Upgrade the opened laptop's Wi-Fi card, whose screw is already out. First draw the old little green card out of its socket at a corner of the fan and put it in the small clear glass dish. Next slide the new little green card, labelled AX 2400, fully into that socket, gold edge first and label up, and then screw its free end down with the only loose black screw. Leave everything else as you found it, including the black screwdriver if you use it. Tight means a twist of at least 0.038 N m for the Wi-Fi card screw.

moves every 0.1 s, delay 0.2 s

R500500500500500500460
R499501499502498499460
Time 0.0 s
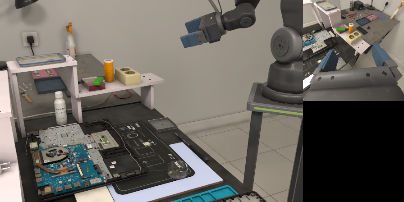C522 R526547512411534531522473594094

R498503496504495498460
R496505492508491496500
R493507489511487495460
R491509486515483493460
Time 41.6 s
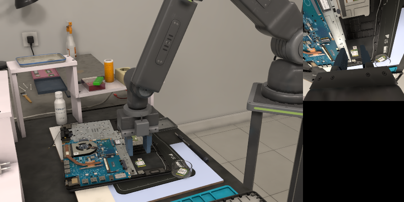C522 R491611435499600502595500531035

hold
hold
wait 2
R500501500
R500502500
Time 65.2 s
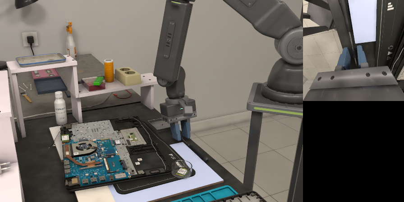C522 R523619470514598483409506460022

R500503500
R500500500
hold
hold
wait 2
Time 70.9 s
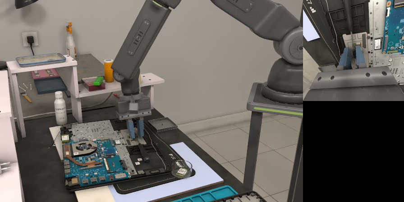C522 R488614464511598481405505470016

R508499471505500503500
R509501468506500504500
R509502467506500504500
R510502468506500504500
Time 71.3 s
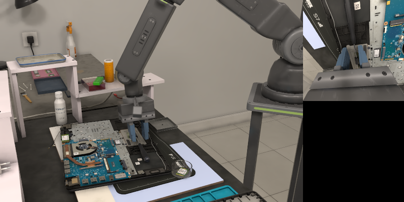C522 R491613456509599485405504470026

R510501469506500504500
R508501474504500503500
R506502479503500502500
R505502484
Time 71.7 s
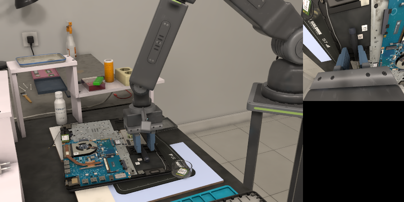C522 R495614442503600494404501471026

R504502488
R502501494
hold
hold
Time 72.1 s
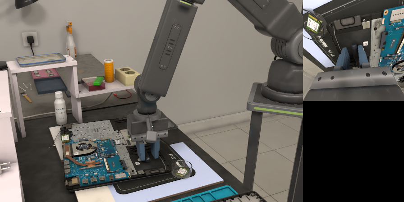C522 R497615435501600497404500471026

R500500500
R500501500
R500502500
R500503500
R500503500
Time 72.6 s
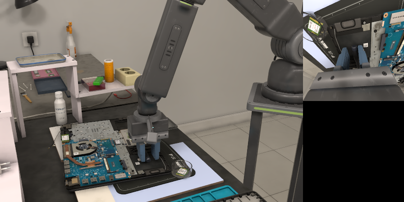C522 R497615435501600497404500471026

R500502500
R500502500
R500500500
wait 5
R500500500500500500496
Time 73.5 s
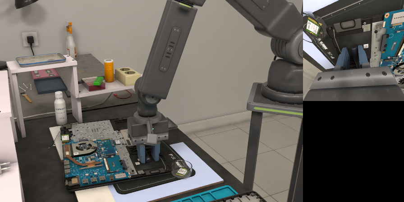C522 R497616435501600497404500471026

hold
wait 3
R500500500500500500496
hold
R500500500500500500496
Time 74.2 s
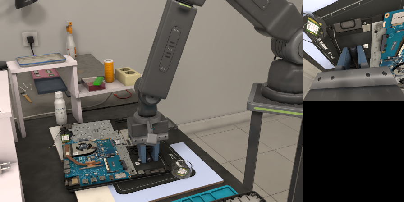C522 R497616435501600497404500471022

hold
R500500500500500500496
hold
hold
hold
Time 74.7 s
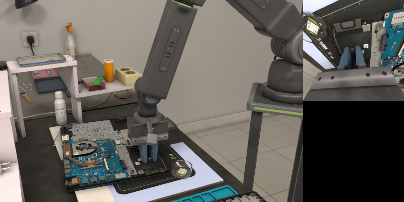C522 R497616435501600497404500471014

hold
R500492500
R502484501499499499500
R511477504497493496500
R523475509496487491500
R533474516494481487500
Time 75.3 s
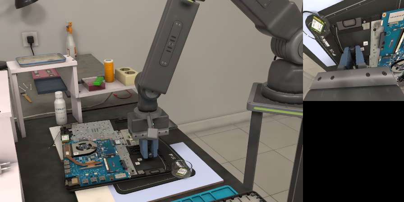C522 R498613435502600497405501470014

R537474521492476485500
R537474525491474484500
R534474528492474483500
R530475531492475483500
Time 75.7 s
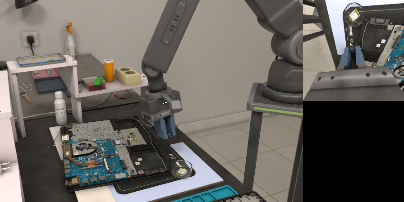C522 R512600442522597490419512443014

R526475534492475483500
R521476537492474483500
R516477538492474483500
R511479540492474483500
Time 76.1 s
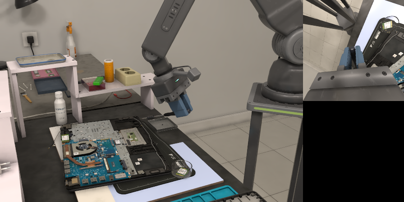C522 R523591453545589490445519419014

R507481541492474483500
R502484541492474484500
R497486540492474484500
R493489537492476485500
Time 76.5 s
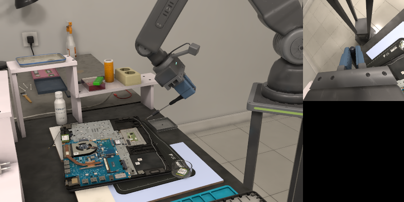C522 R528581471568573503487515402014

R491493532493479486500
R491498523495484490500
R492503515497488493500
R493508508
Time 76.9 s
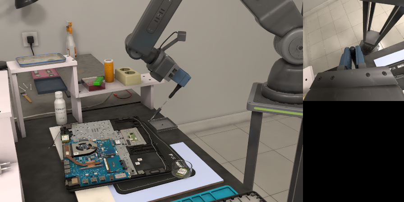C522 R525577486579559519521503402014

R494510502500497499500
R495511499500499500500
R495511499
R497507499
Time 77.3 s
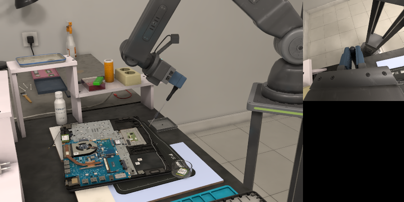C522 R523580488579556524530500404014

hold
hold
hold
R497500499
R495500499500500501500
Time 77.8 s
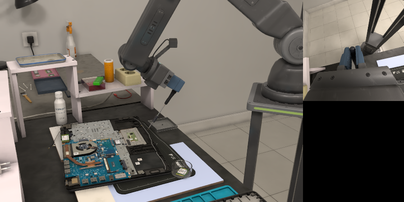C522 R522583488579556524529500404014

R493499498499500504500
R492497498497500509500
R489496497495500516500
R488495496494500521500
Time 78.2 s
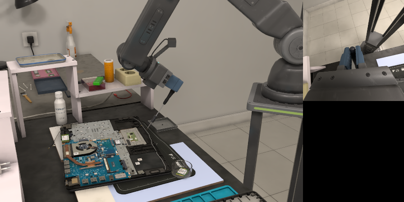C522 R520582487578558524529500404015

R487495496493500523500
R486495496492500523500
R486495496493500523500
R487495496493500523496
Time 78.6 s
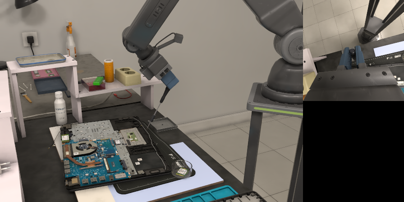C522 R515580486558579518530500404015

R487495496493500522500
R487495496493500522500
R487496496493501522500
R487496496493501522500
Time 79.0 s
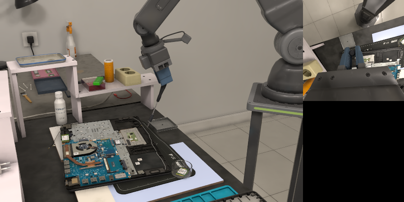C522 R510578484530595509530500405013

R487497496494500521500
R487497496494500521500
R489497497495500518500
R492498498496500513500
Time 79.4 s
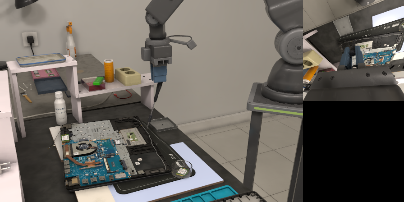C522 R505577483503600501529500404013

R496500499498500507500
R498501499499500503500
hold
R500501500500500500497
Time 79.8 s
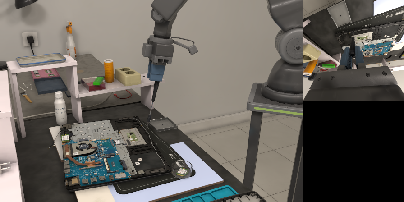C522 R501576482484599495529500404013

R500501500500500500497
R500501500500500500497
R500501500500500500497
R500501500500500500497
R500500500500500500497
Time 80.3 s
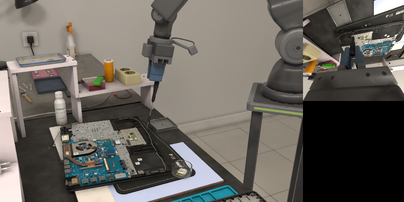C522 R501576482483598495529500404013

R500500500500500500497
R500500500500500500497
R500500499500500500497
R500500499500500500497
R500500500500500500493
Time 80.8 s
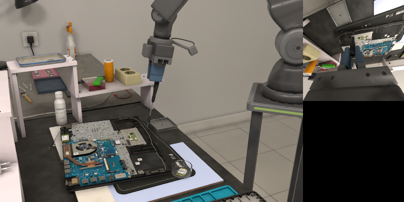C522 R501576482483598495529500404013

R500500500500500500493
R500500500500500500494
hold
hold
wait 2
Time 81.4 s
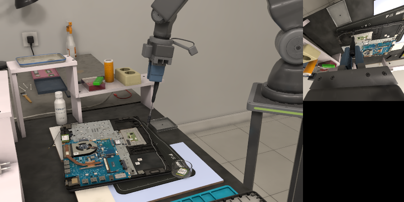C522 R501576482483598495529500404012

hold
R502491501
R505482503500500499500
R508475512501503496500
R510475522501507492500
R511484529502510490500
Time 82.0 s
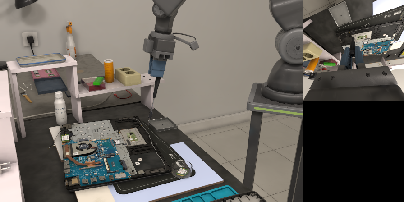C522 R503571483484599495529500404012

R511497530503511489500
R507507522502508492500
R503512511501504496500
R501513504
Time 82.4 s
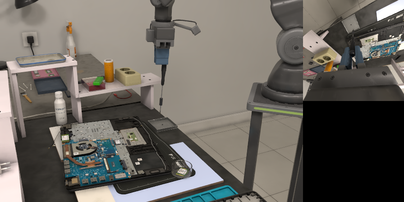C522 R507566494498600499515499401012

R501512501
R501508500
R500503499
hold
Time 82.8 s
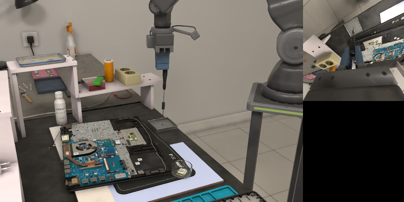C522 R508571496500600500513500401012

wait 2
R499503500
R499507499
R499509499
R500507499
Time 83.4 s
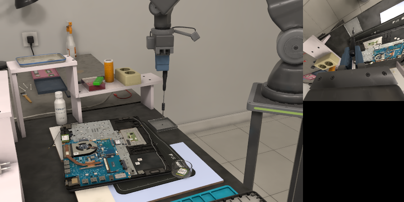C522 R507572496500600500513500401012

R500504499
hold
hold
hold
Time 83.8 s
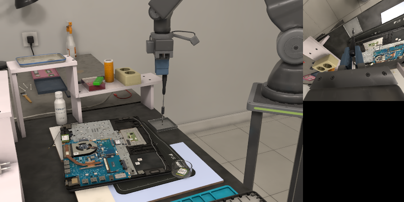C522 R507575495500600500513500401012

hold
R500500501
R500500501501500499500
hold
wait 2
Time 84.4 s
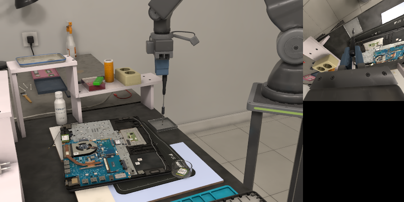C522 R507575495500600500513500401012

hold
R500501499
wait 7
R499500500
hold
hold
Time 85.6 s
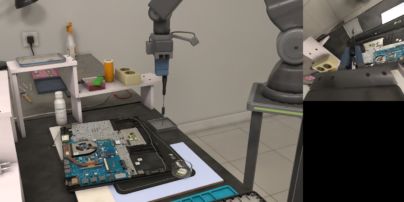C522 R507575495501600500513500401012

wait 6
R500501500
hold
R500501500
hold
hold
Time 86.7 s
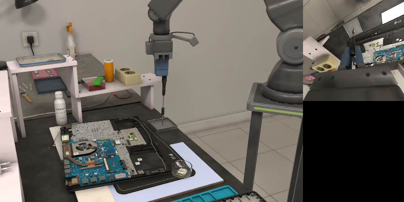C522 R507576495501600500513500401012

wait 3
R500501500
hold
R500501500
R500501500
R500502500
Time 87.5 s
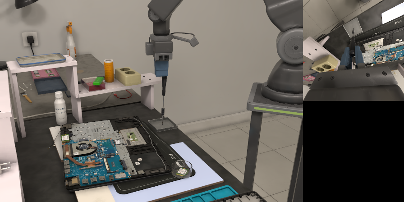C522 R507576495501600500513500401012

hold
R500500500
hold
hold
hold
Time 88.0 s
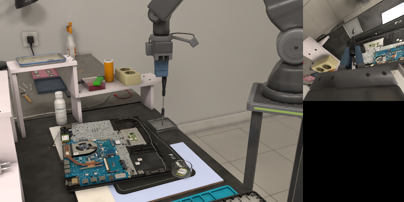C522 R507576495501600500513500401012

hold
hold
R500497500
R500494500
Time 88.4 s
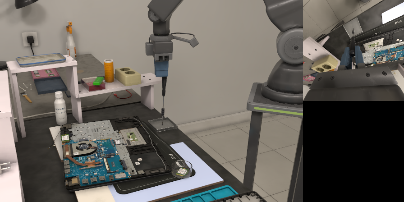C522 R507576495501600500513500401012

R500494500
hold
hold
hold
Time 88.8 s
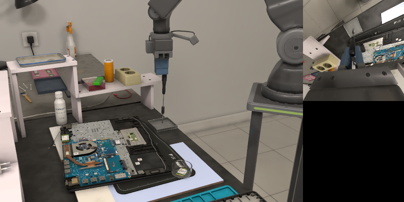C522 R507575495501600500513500401012

hold
hold
hold
R501500499500478500500
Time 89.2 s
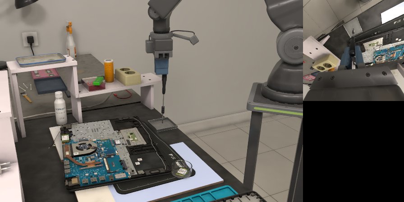C522 R507575495501600500513500401012

R501500498500456500500
R501500498500445500500
R502500499500445500500
R502500499500445500500
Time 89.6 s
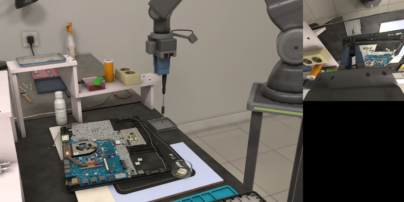C522 R507575495500600501551500414012

R503500499500445500500
R503500500500445499500
R502500500500445499500
R502500501500445500500
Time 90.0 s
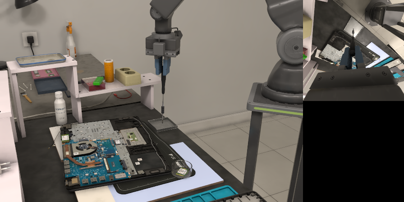C522 R508575494500600501597500476012

R502500501500445500500
R502500502500445500500
R501500502500448499500
R501500501500466500500
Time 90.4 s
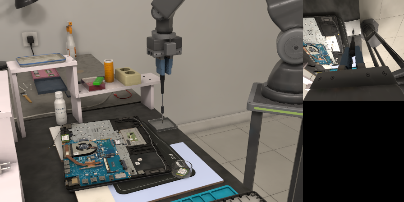C522 R509575495500600501586500552012

hold
R500500500500498500500
hold
hold
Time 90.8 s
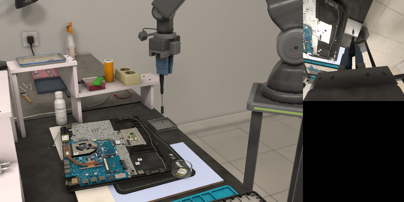C522 R509575495500600501559500581012

hold
hold
R500491500
R498481500
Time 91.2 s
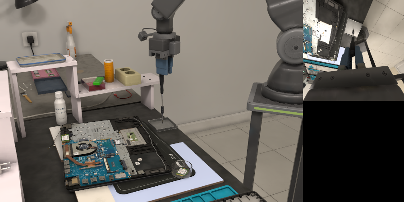C522 R509575495500600501559499581012

R488474500500499500500
R476474499500497500500
R464479498500496500500
R456485497500496500500
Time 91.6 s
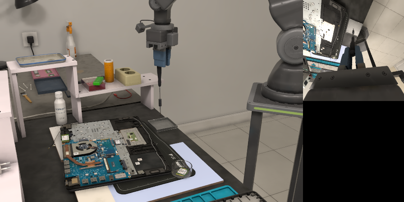C522 R506567495500600501558499582012

R453488495500496500500
R453490493500495500500
R454491491499495501500
R454493489499495501500
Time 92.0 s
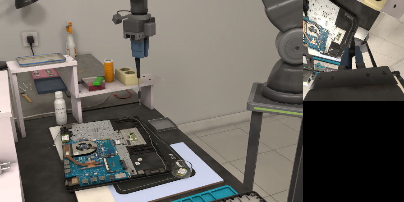C522 R488560493501600501553499585012

R454494486500495500500
R455496483500495500500
R456498481500495501500
R457500479500495501500
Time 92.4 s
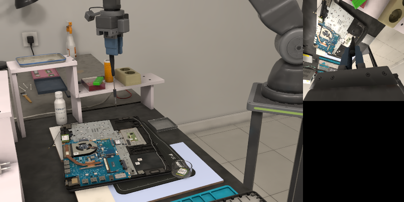C522 R469557488501600500546499589013

R458502476500494501500
R460504473500494501500
R463507470500494500500
R467509468500494500500
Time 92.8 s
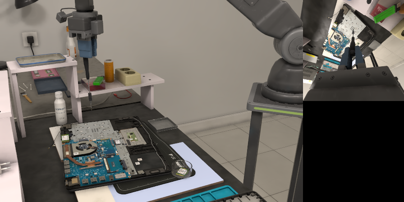C522 R451558479500600500539500592013

R473511469499494501500
R480510474499495501500
R488510483
R494510492500498500500
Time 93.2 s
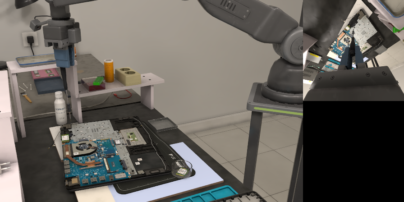C522 R438562466500600500531500595013

R498509498
R499508500
R500505500
hold
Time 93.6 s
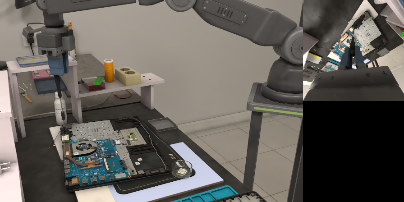C522 R436565463500600500528500596012

hold
hold
hold
R499500501
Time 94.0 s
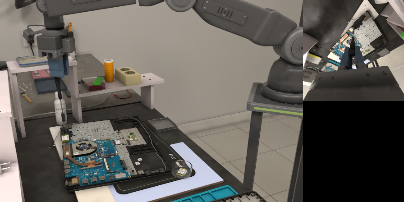C522 R436567463500600500528500596012

R498501501
R498502501
R498502501
hold
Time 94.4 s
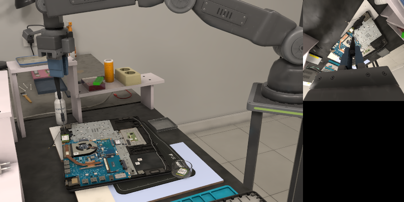C522 R436567463500600500528500596012

R500501500
R500501500
R500501500
R500501500
